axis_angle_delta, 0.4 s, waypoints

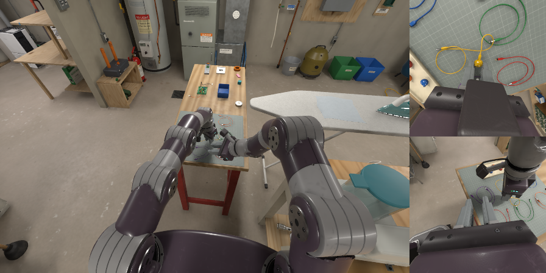R 518 35 138, 35 70 -62, 94 -28 22, 24. L 663 66 30, 17 -11 -98, -57 -82 -1, 18. Camera 22 10 792, 65 8 -75, 13 -99 0

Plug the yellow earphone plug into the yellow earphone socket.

right position: 0.0 0.0 0.0
left position: -0.1 0.0 -1.0; gripper: 0.0
